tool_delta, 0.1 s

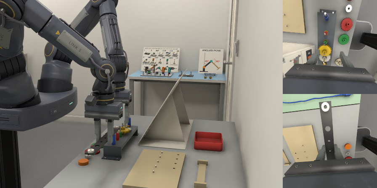R -115 356 987, 0 100 0, -97 0 24, 27. L -95 370 1256, 0 100 0, -97 0 23, 68. Base. Camera 1257, 0 21 98, 100 -1 0

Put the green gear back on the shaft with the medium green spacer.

R500500500500500500473 L515529494500500500500 B500500500
